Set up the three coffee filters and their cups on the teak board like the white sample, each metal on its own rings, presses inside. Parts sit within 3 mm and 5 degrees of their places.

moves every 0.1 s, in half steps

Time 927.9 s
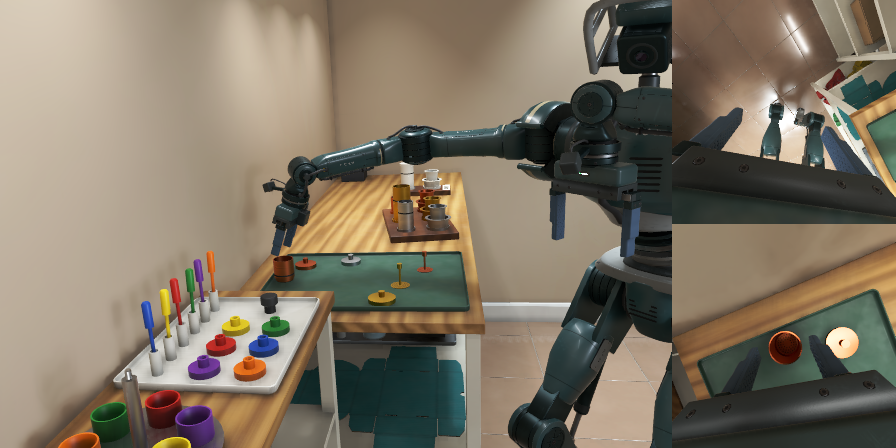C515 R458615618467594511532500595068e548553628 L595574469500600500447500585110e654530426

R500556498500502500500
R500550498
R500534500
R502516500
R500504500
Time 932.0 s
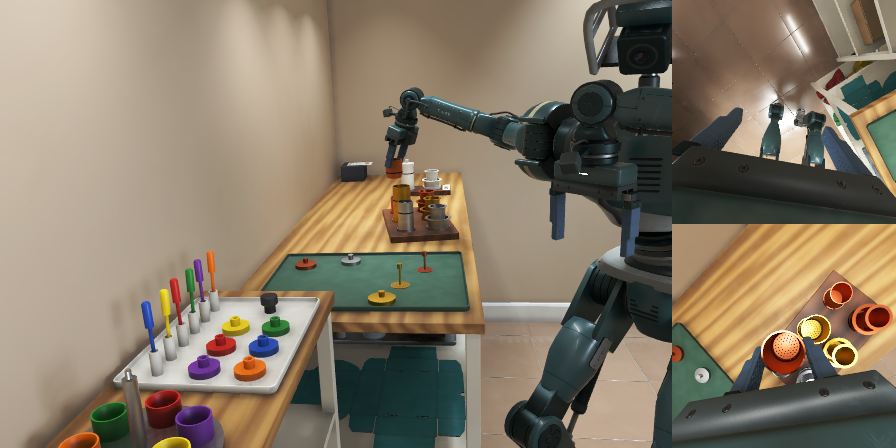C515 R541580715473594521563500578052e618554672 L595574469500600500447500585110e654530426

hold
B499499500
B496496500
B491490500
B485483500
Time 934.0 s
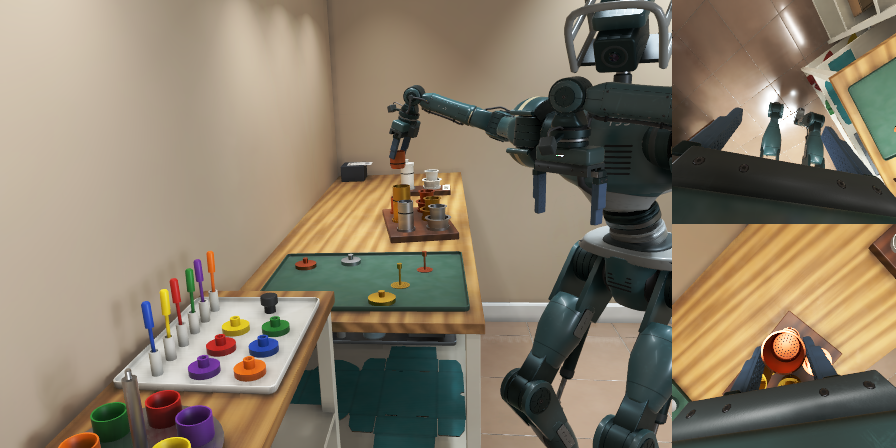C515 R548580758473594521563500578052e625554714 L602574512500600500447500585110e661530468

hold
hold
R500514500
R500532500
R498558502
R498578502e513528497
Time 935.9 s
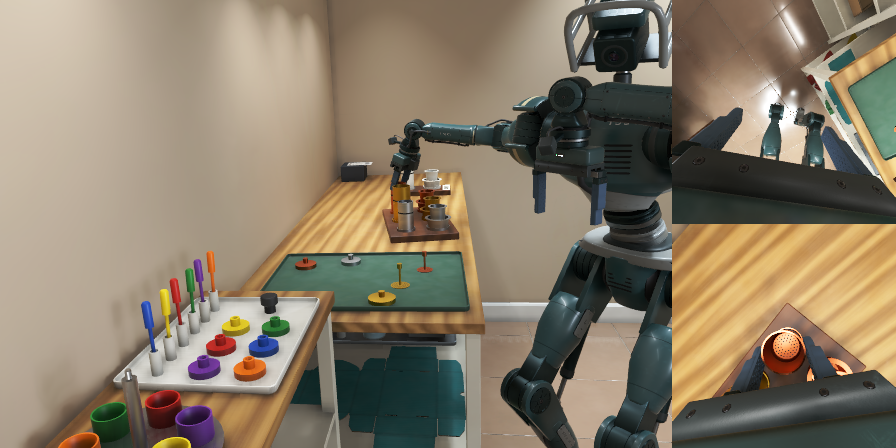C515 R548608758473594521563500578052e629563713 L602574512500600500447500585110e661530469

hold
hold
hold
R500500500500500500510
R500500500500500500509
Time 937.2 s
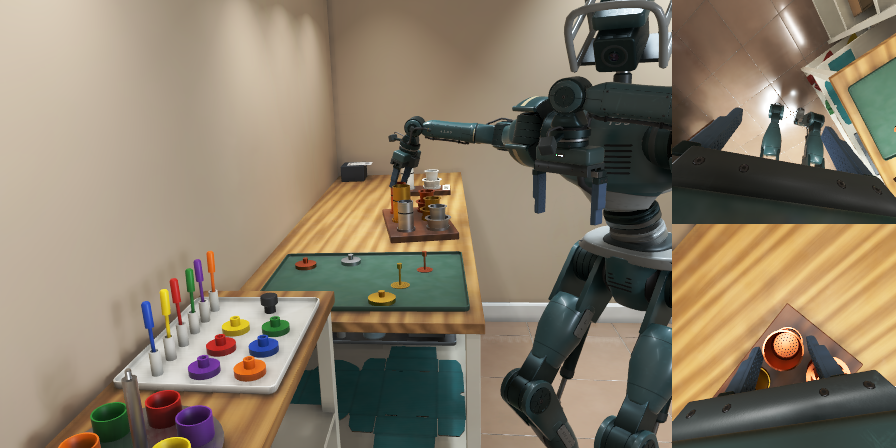C515 R548605758473594521563500578061e629562713 L602574512500600500447500585110e661530469

R499456496e498490502
R499448473500498498500e504490501
R501448445498496498500e512488501
R501462416497496495500e516492499
R501482396495494495474e515500499
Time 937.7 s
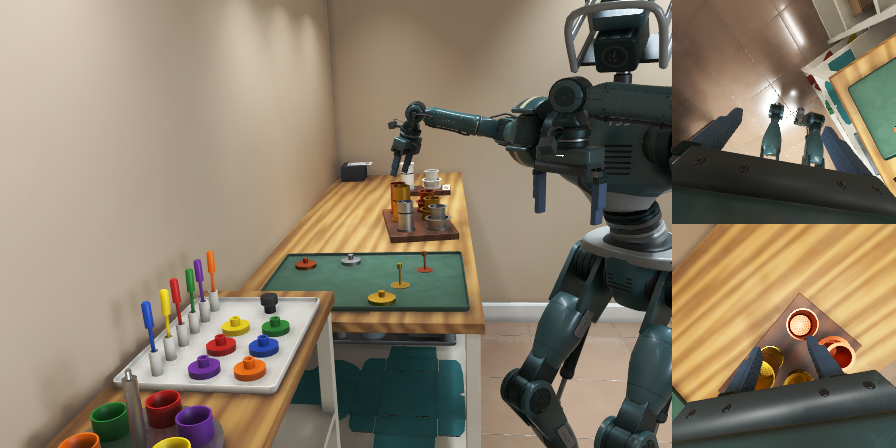C515 R548593744475595520561500579060e631559714 L602574512500600500447500585110e661530469

R501498390495492493500e511506498
R503506386493490492500
R501512386493492492500
R501514386493492492500e494502501
R501516386493492492500e485506501
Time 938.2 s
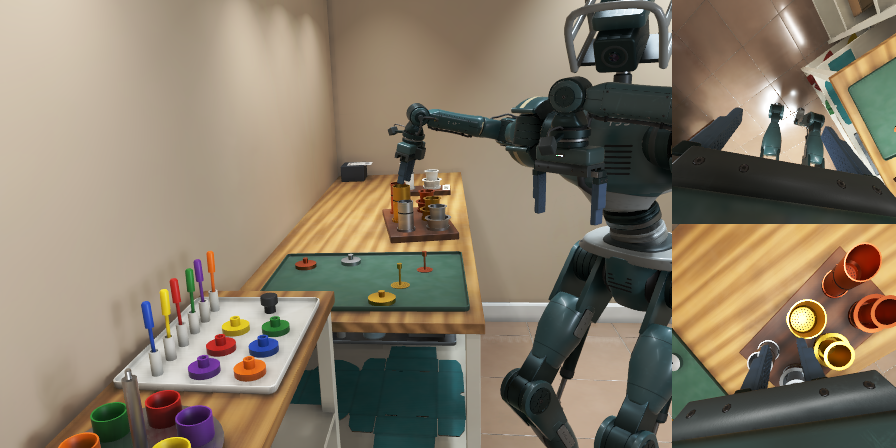C515 R549595714480597514554500584035e633560714 L602574512500600500447500585110e661530469

R501516388493492492500e477502501
R501514386493490492500e469500502
R501514386495490493500e459498502
R501514388495492493500e453494502
R501514388493492492500e445492501
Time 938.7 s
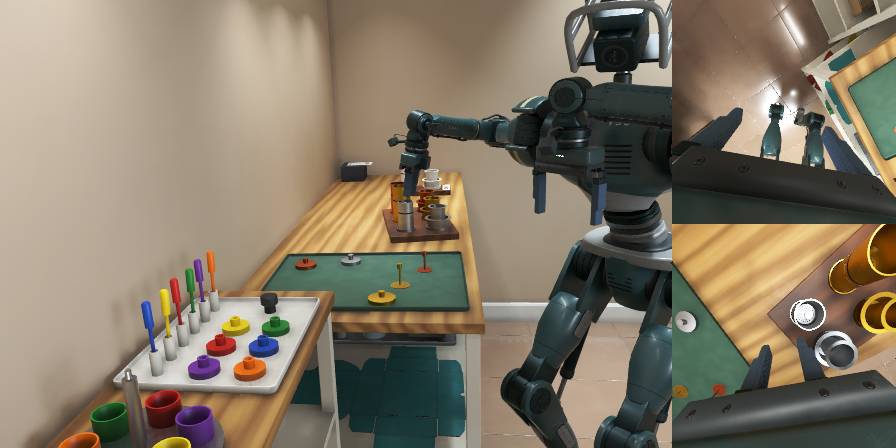C515 R549598686485598509548500588035e623559714 L602575512500600500447500585110e661530469

R503514388493492492500e435488497
R503512388495492493500e426488493
R501514388496490491500
R501514388496490491500
R503514388495492493500
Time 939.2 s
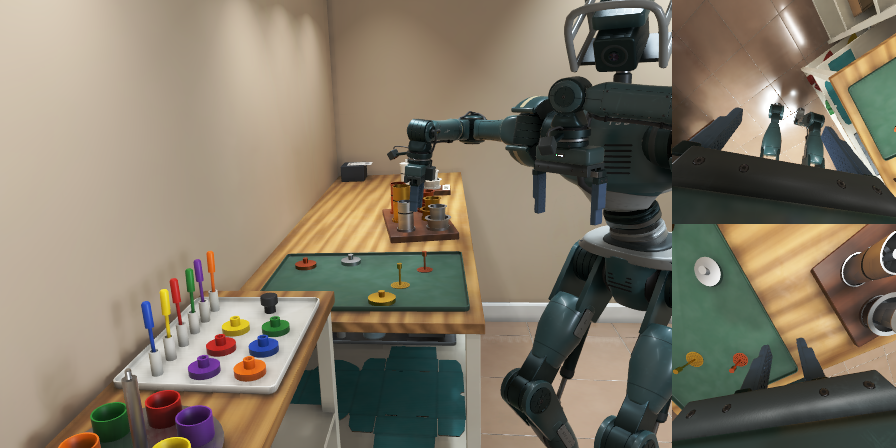C515 R550602653492600504540499592035e602555711 L602574512500600500447500585110e661530469

R503514388495492493500
R503520390495492493500
R502524392495492493500
R502530404495492493500
R500532422497494495500
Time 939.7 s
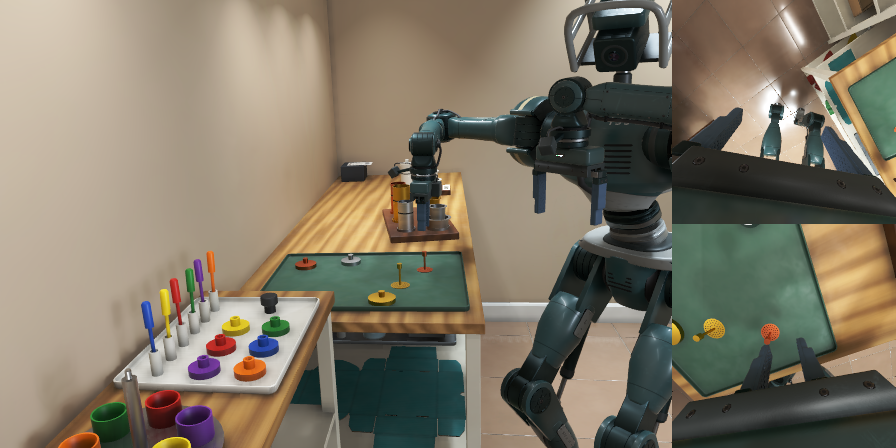C515 R551609625499600501534499594035e576550697 L602574512500600500447500585110e661530469

R500532449496496497500
R499526475
R500516492
R500506498500500500500
hold
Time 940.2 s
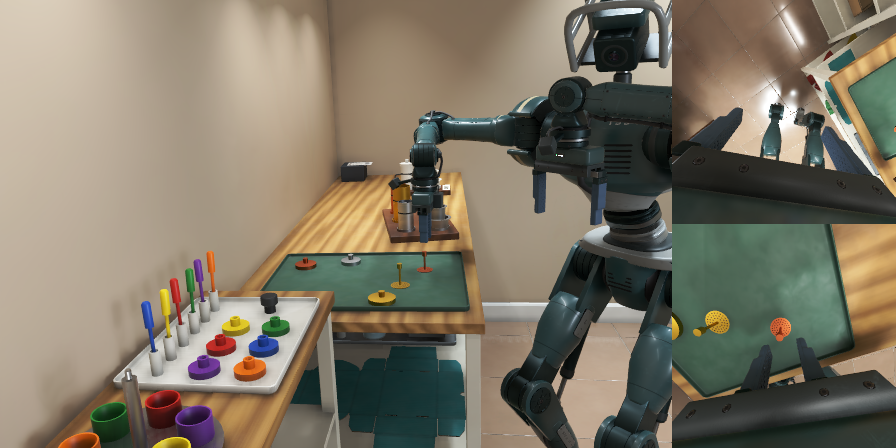C515 R551614620500600500532500595035e570550692 L602574512500600500447500585110e661530469

hold
R496504497
R493512494
R493524494
R495532495
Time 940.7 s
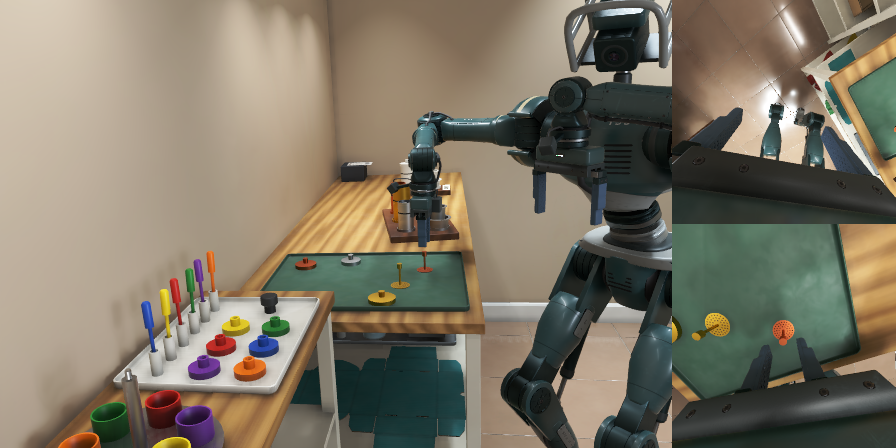C515 R550617619500600500532500595035e569550690 L602574512500600500447500585110e661530469

R498532498
R500526500
R500520500
R498516500
R500510500
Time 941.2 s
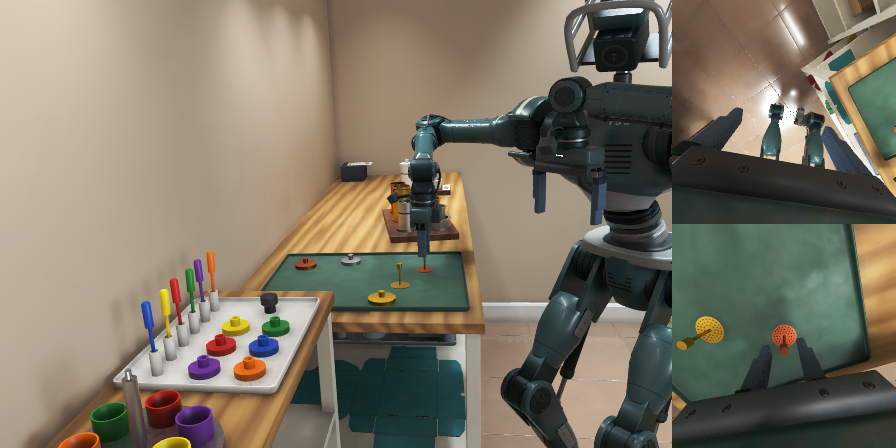C515 R550623618500600500532500595035e567552689 L602574512500600500447500585110e661530469

hold
hold
R500500500500500500465
hold
hold
hold
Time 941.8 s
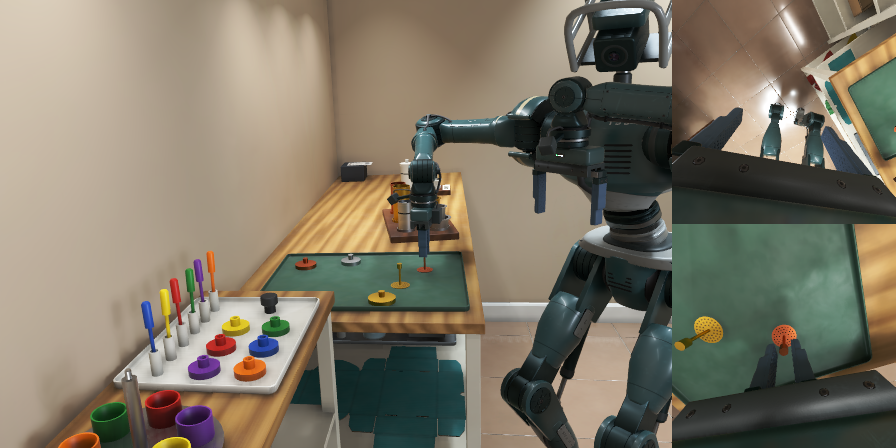C515 R550624618500600500532500595020e567552689 L602574512500600500447500585110e661530469

hold
hold
hold
hold
R500486500
R500470502
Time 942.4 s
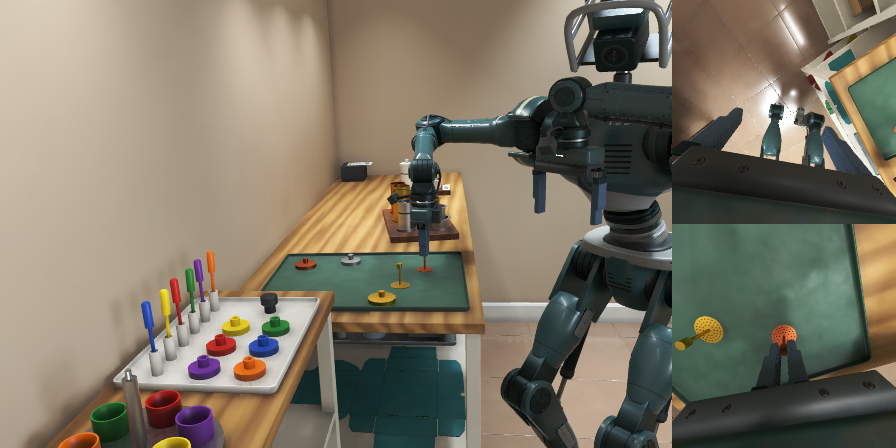C515 R550623618500600500532500595010e568552689 L602574512500600500447500585110e661530469

R499448512
R500434529500502500500
R501432555500506498500
R500436578500508498500
R499446594500510500500
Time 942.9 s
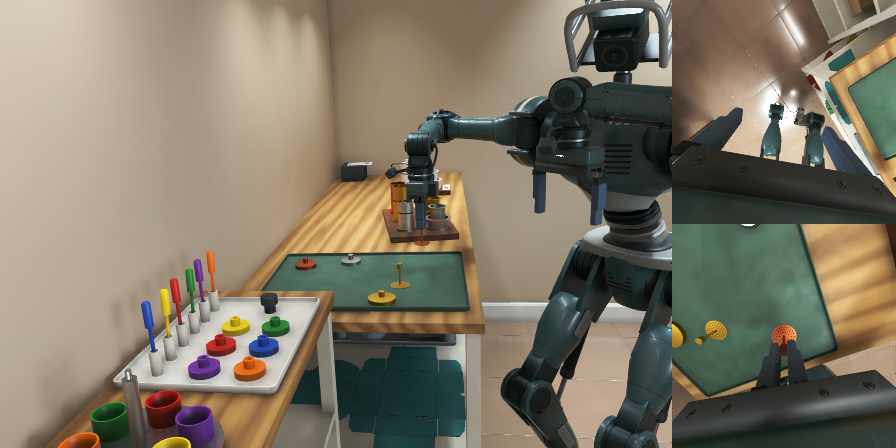C515 R550606630500600500536500593010e578550699 L602574512500600500447500585110e661530469

R499458602500512500500e587518551
R499466604502512500500e587524545
R498470606502512500500e584526538
R500474608502512500500e576522526
R499478610500512498500
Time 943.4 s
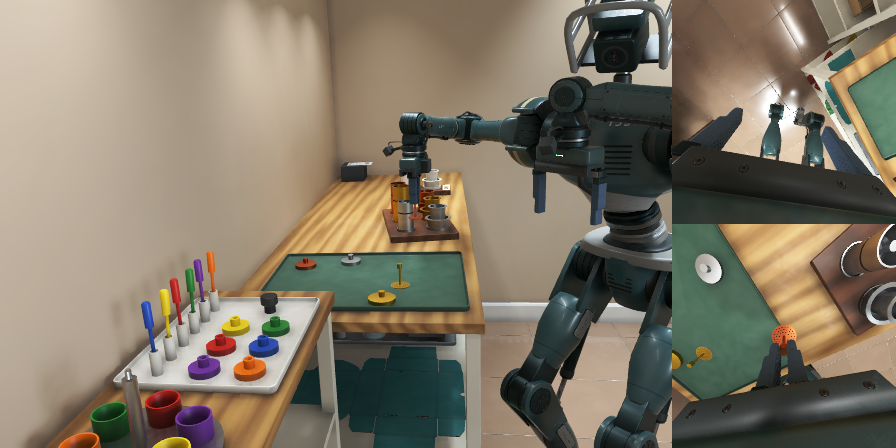C515 R550597658500600499546501589010e601556711 L602574512500600500447500585110e661530469

R498476608500512500500e566500516
R498478606502512500500e564478516
R500476608502512500500e559460512
R500476608502512500500e550456506 Le500502500
R498476608500512500500e540456502
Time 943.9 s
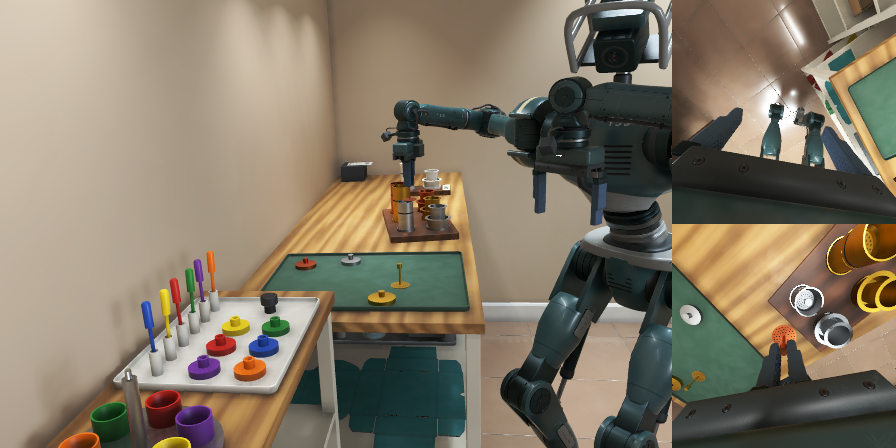C515 R549590687500600499556501583010e618550714 L602574512500600500447500585110e661530469

R498476608500512500500e531464500
R498476606502510500500e516476499
R498476608502510500500e509470498
R500478608502512500500e505468497
R500478606502512500500e492484498
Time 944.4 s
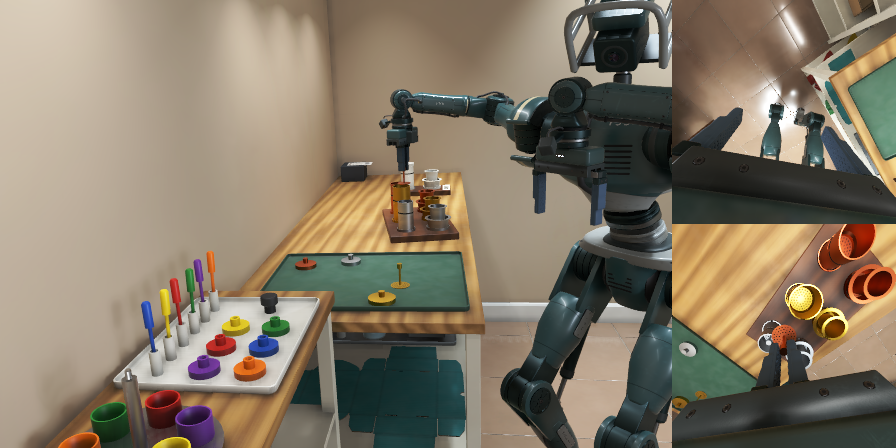C515 R549584717500600499564500577010e622541714 L602575512500600500447500585110e661530469

R498478606500512500500
R496482607500512500500
R497488610502512500500
R498496606502512500500
R498512596502510500500
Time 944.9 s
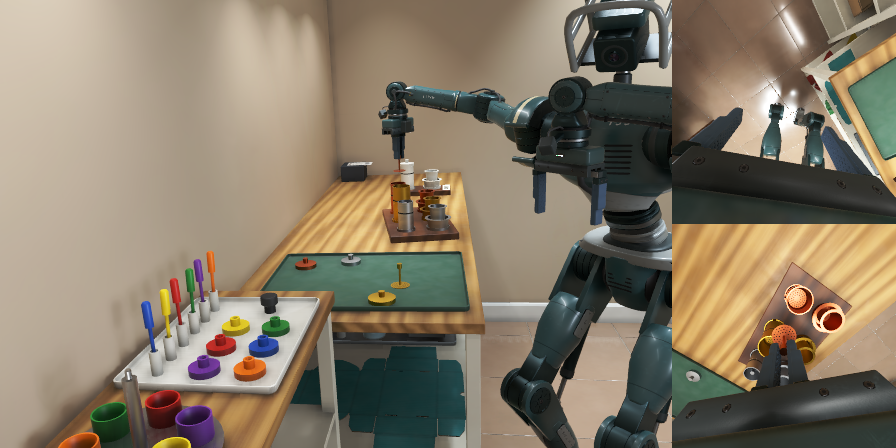C515 R548579746500600499572501569010e614539713 L602574512500600500447500585110e661530469

R498526577502508498500
R498532547502506498500
R498530520
R497518504
hold
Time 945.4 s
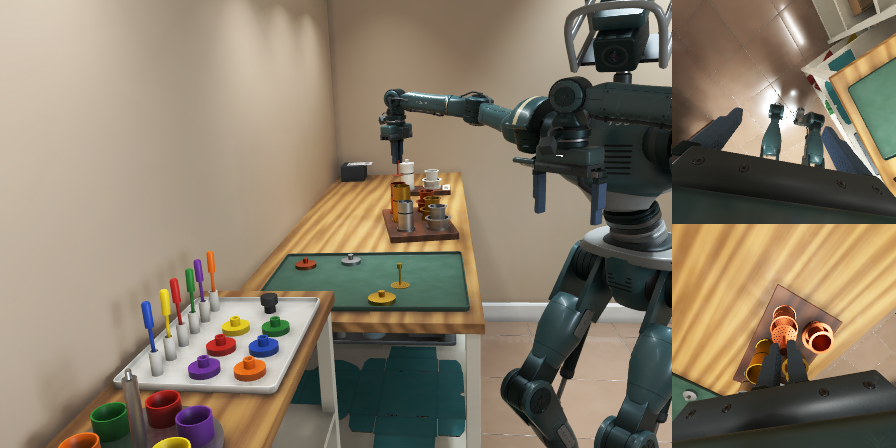C515 R548585758500600500575500566010e607541712 L602574512500600500447500585110e661530469

R498502500
hold
R500500500
R500502500
R502510502
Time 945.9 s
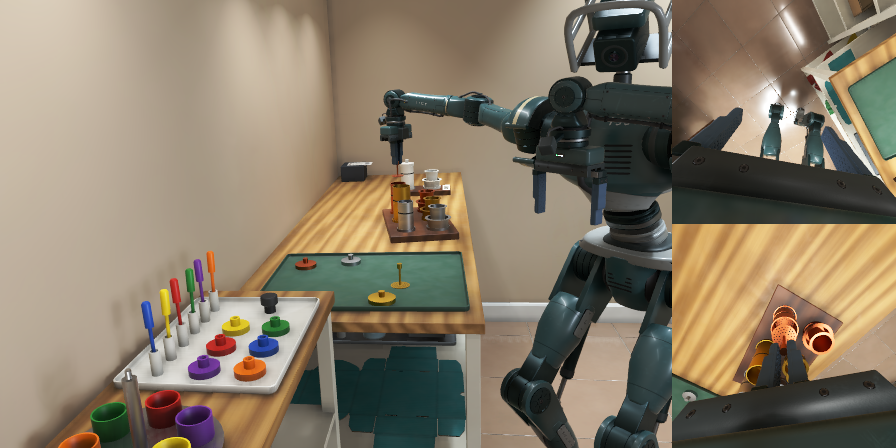C515 R548586758500600500575500566010e607541712 L602574512500600500447500585110e661530469

R501524504
R502544502e505522503
R500560500
R500562500
R500554500
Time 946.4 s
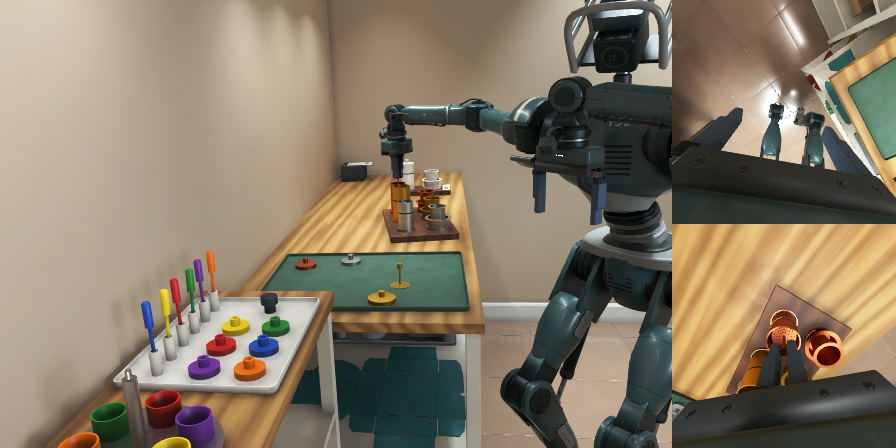C515 R549600758500600500575500566010e608545712 L602574512500600500447500585110e661530469

R500540500
R498526500
R500518500
R500514500
R500508500
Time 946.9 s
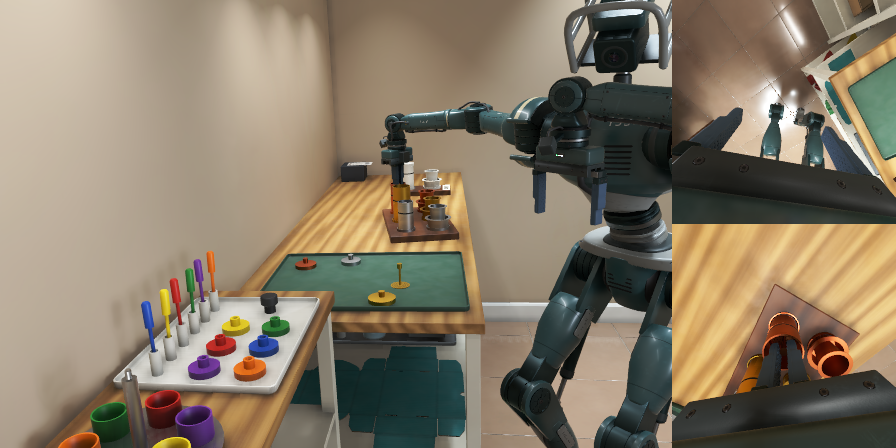C515 R548606758500600500575500566010e608547713 L602574512500600500447500585110e661530469

hold
hold
R500500500500500500510
R500500500500500500505
hold
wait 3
